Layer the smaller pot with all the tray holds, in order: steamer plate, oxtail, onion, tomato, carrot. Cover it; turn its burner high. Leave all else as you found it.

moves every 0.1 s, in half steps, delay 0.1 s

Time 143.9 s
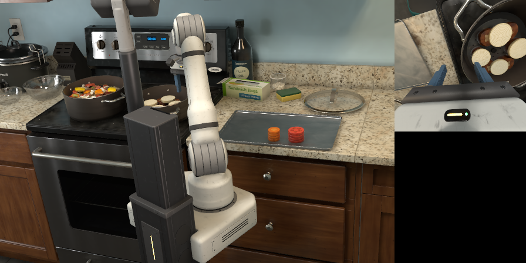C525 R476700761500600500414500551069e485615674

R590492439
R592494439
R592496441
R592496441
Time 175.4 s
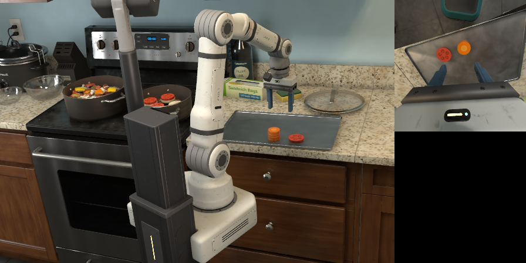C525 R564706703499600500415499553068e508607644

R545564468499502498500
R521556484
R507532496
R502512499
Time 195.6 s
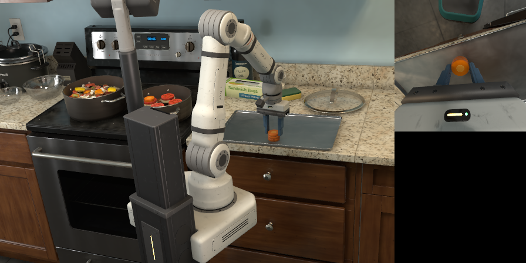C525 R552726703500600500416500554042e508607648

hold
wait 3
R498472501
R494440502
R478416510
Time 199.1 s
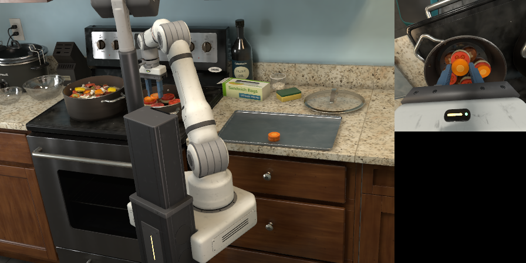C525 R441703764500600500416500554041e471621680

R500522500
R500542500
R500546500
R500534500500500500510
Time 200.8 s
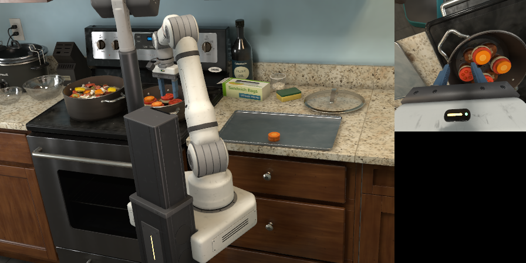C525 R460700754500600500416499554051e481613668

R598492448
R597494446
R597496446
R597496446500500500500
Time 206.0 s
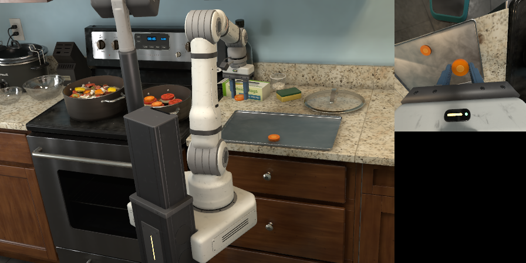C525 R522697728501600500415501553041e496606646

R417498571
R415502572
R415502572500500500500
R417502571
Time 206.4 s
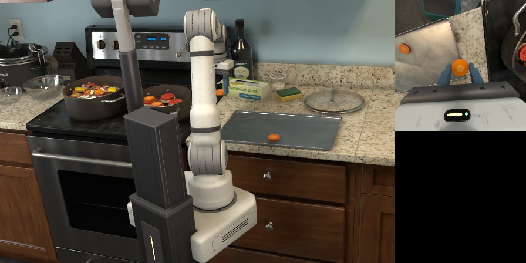C525 R502696745501600500415501553041e493609659

R417502571
R417504571501498502500
R417504571
R417504571
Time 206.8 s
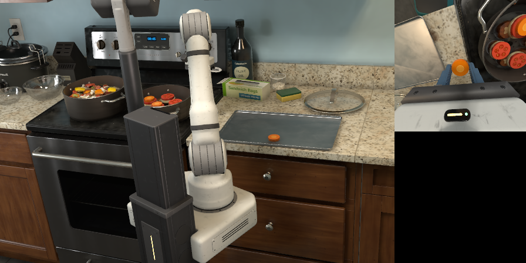C525 R485696760501600499415501552041e488615673

R417504569
R417506569
R417508571
R417514571
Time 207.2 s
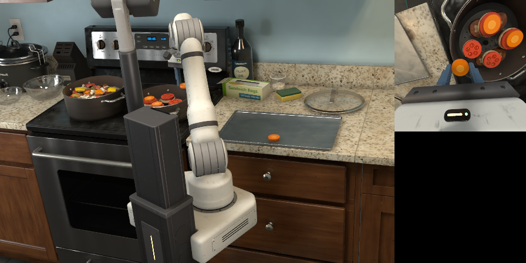C525 R469697773500600499415501552041e482621684

R422518566
R439522551
R459524533
R479516516
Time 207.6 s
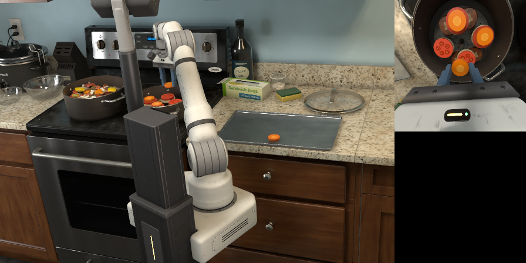C525 R452701788500600499415501552041e473636699

hold
hold
R502498499
hold
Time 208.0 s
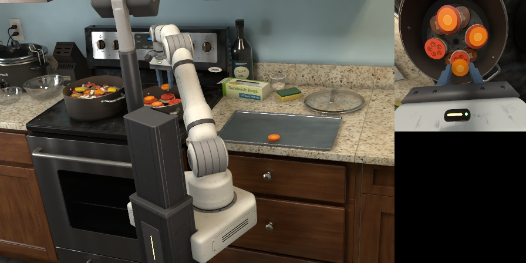C525 R450703789500600500415500552041e473636700

hold
R500522500
R500542500
R500546500
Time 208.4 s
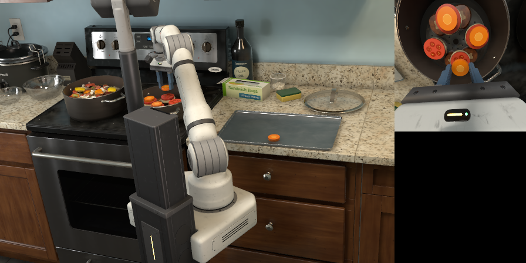C525 R450706789500600500415500552041e473637700

R500534500500500500510
R500520500
hold
hold
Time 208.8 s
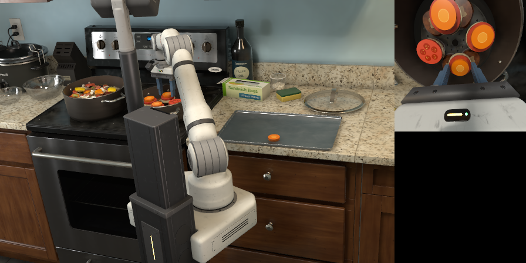C525 R450712789500600499415500552051e472638701

R501498498
hold
hold
hold
R505474497
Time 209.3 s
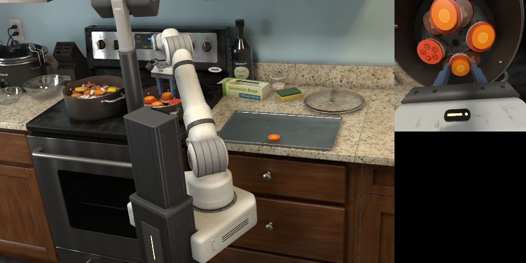C525 R451712789500600500415500552051e472638701

R515450488
R540446465
R564458444500498500500
R578470434
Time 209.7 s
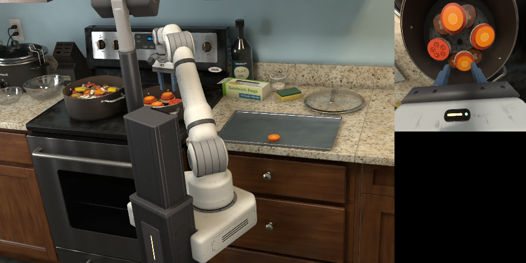C525 R455704786500600500415500552051e475633696

R581480431
R581488429
R583490429
R583492429
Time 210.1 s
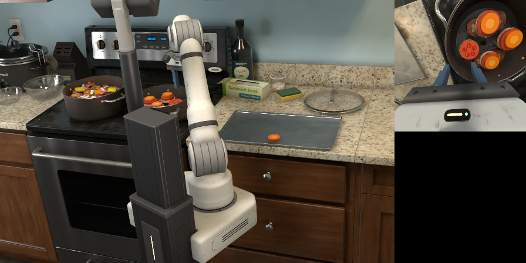C525 R471700771500600500414500552051e483620682

R583494431
R583496431
R583496429
R581498429
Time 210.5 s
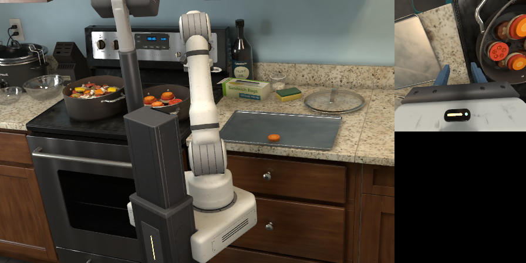C525 R492699754500600500414500552051e492611665

R581498431
R583500431499498498500
R583500431500498500503
R583502429
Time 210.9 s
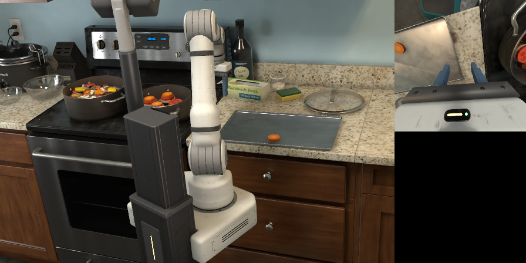C525 R509699739500600500414500551051e495607652

R583506431
R581510431
R581512431
R581518431
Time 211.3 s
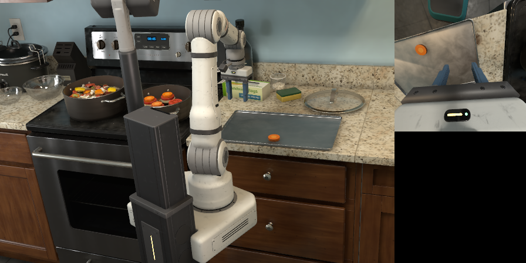C525 R524700726499600500414499551054e497606645

R581524431
R578534436499498498500
R573546440
R563564448
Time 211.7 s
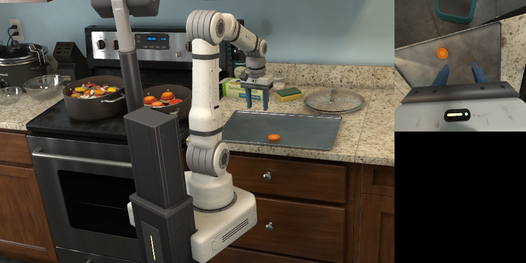C525 R542705712500600500414499550054e499605641

R551576458
R531572475
R512556491
R501532498
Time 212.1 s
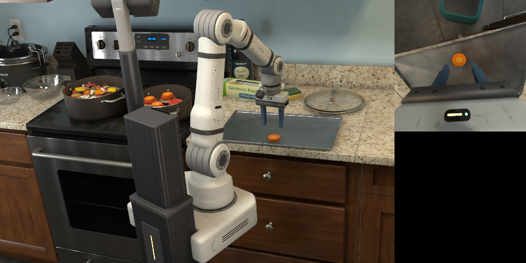C525 R552720703500600500413500550054e505606645

hold
hold
hold
hold
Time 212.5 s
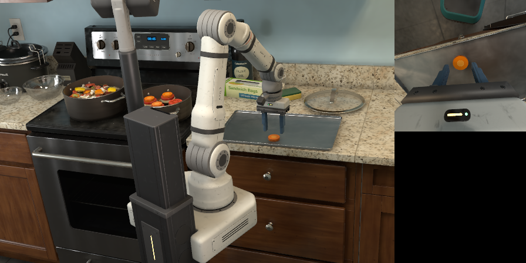C525 R553724702500600500413500550054e506607647

R500516500
R498532501
R498536501
R500530500
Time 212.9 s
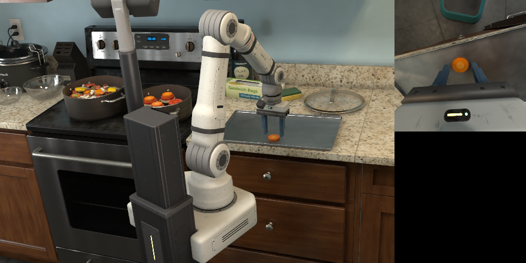C525 R552729703500600500413500550054e509608650

R500516500
R500506500
hold
R500500500500500500486
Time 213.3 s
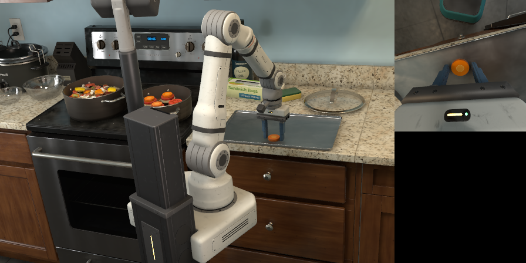C525 R552731703500600500413500550054e510608651

hold
hold
hold
hold
hold
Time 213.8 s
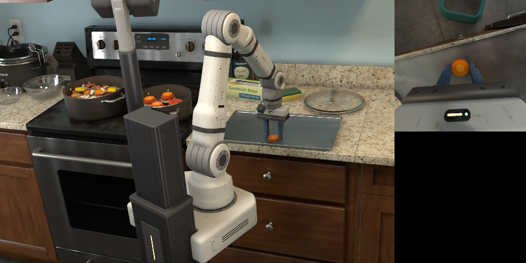C525 R552731703500600500413500550042e510608651

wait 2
R498470501
R497436503
R486410510
R472402520
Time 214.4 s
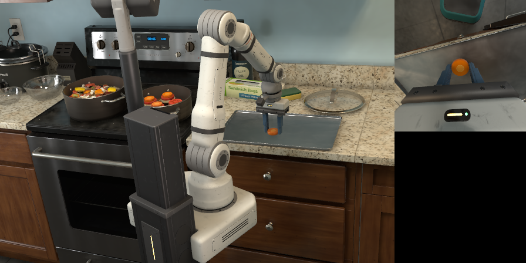C525 R551720704500600500413500550042e504606645

R453408535
R438420547
R426438557
R419452560
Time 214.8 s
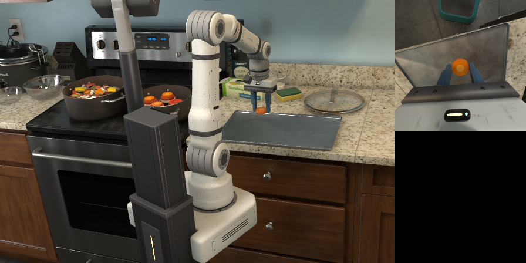C525 R541704711501600500413501550042e498605640

R413468564
R410478567
R409486569
R407492570
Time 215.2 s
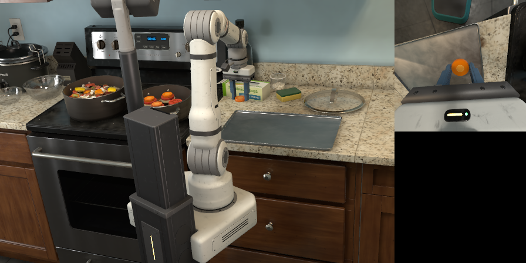C525 R522697725501600500413501550042e496605642

R407498570
R407502570
R407502570
R407504570501502502500
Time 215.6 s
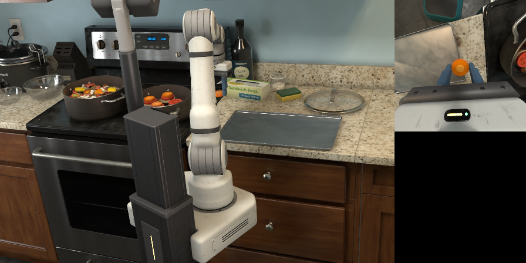C525 R500696741501600500413501550042e493607654

R407504570
R407506570
R407508570500500500500
R407510570
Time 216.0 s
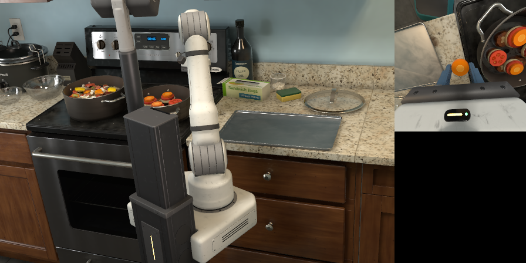C525 R483696754500600500414500551042e489611664

R409514569
R412518566
R431524551
R453528535
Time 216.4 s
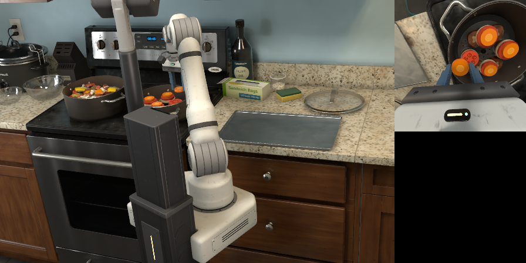C525 R463699768501600499414501551042e481618679

R478518518
hold
R500500500
hold
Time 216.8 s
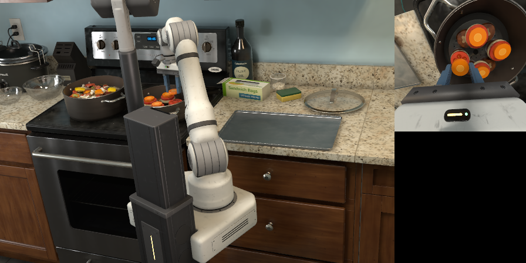C525 R459702772500600500414500551042e478622684

R500504500
R500522500
R500540500
R500544500
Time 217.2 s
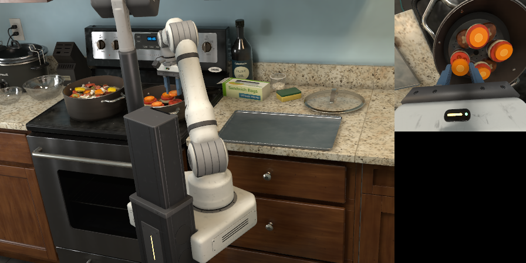C525 R459706772500600500414500551042e478622684

R502536499500500500509
R501520498
hold
hold
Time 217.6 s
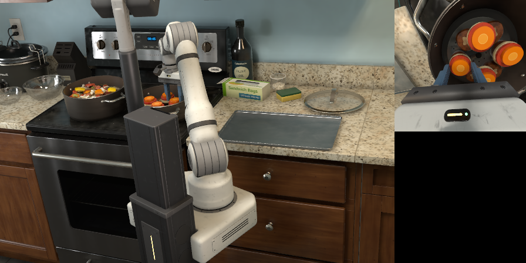C525 R459712771500600500414500551051e478623686

hold
hold
R509472502502500499500
R525448502
R560446501506498498500
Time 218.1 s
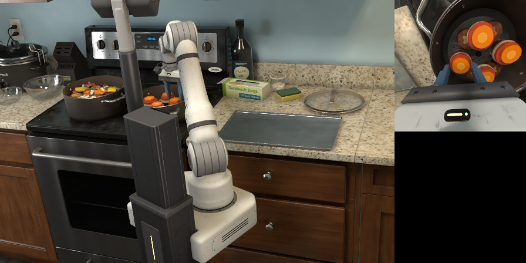C525 R462706772500600501414500551051e479622684

R593464501507496496500
R610476500507496496500
R614482501509496496500
R614486501509496496500
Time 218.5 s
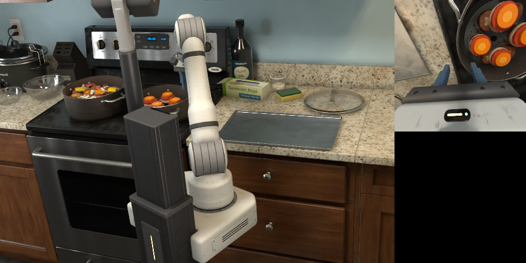C525 R483700772503600507412499548051e487618679

R615490503509496496500
R614494501509496496500
R614494501509496496500
R614494501509496494500
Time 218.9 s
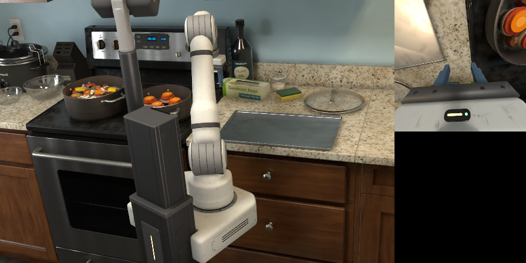C525 R505699772505599513411498546051e493616676

R614496501509496494500
R615498503509496496500
R616498501509496496500
R616500501511496495500
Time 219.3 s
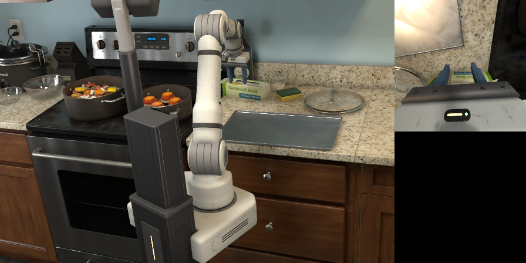C525 R532698773508598520409498542051e504616675

R614500501511496495500
R615500503509498496500
R615500503509498496500
R614500501509496494500
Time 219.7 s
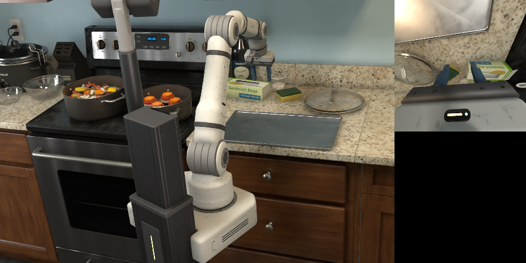C525 R557698773510596527408498540051e513619676

R614500501509496494500
R614502501509496496500
R614504501511496495500
R614506501511496495500
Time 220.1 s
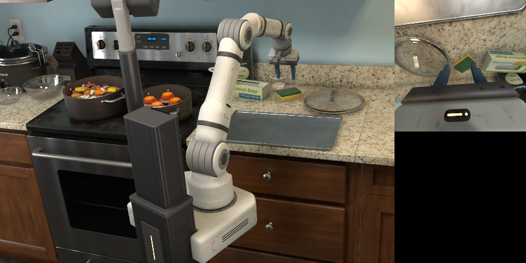C525 R578699773512594533407499537051e521623678

R614506501509496496500
R615510503509496496500
R614514501509498496500
R610520500511498495500
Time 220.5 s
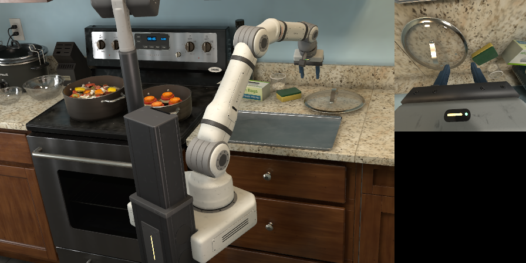C525 R603700774513591539406499534051e534630680

R604528502509496496500
R579536502507496496500
R550538501505498497500
R520522499
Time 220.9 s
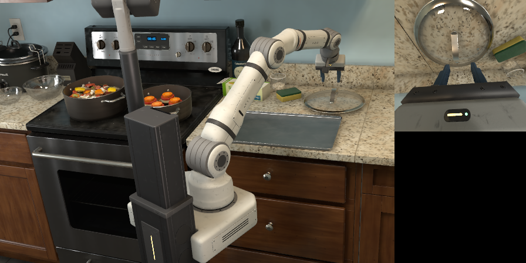C525 R622707774514588545405499532051e547642683

R506506498
hold
hold
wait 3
R500510500500506500500
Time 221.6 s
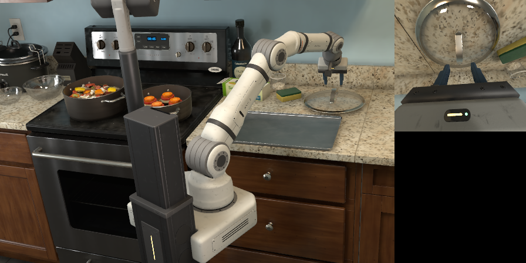C525 R624709774515588545405500532051e549644684

R501522502500512500500
R502532508500512500500
R505536513
R508534514
